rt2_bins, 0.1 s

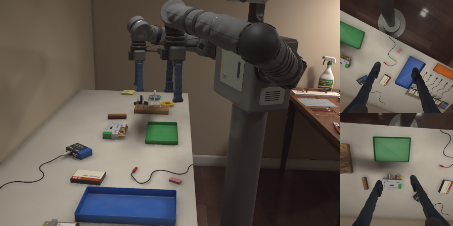R 419 -256 253, 0 0 -100, 13 99 0, 84. L 400 142 331, -1 -1 -100, 6 100 -1, 95. Camera 769 1151 652, -31 -88 -34, -95 33 3

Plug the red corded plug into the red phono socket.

0 130 135 124 128 128 116 164 136 128 124 127 129 143 66
